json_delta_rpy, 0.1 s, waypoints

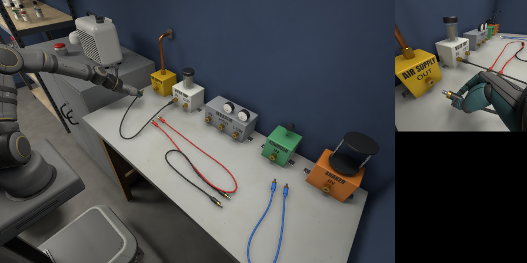R 609 127 59, 62 30 -72, 25 -95 -18, 2, tips 13 30 104, 13 51 106, 5 37 53. Base. Camera 123 -667 651, 56 46 -69, 66 -75 3

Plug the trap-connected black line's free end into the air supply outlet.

{"arm": {"position": {"x": 31.2, "y": 0.4, "z": -19.4}, "rotation": {"roll": 1.4, "pitch": 1.1, "yaw": -4.1}, "grip": 0.00, "thumb": {"thumb_x": 3.1, "thumb_y": 21.6, "thumb_z": -9.0}, "index": {"index_x": 5.0, "index_y": -23.0, "index_z": -9.9}, "middle": {"middle_x": 0.0, "middle_y": 0.1, "middle_z": 0.0}}, "base": {"forward": 0.1, "left": -0.1, "turn_left": 0.0}}
